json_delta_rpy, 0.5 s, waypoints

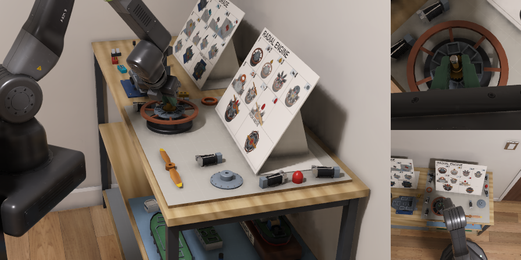R 494 -219 89, 63 -5 -78, -6 -100 1, 17. Base. Camera -1056 -923 836, 83 33 -44, 38 -93 1

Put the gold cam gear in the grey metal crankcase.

{"arm": {"position": {"x": -1.0, "y": -0.3, "z": 1.3}, "grip": 0.35}}
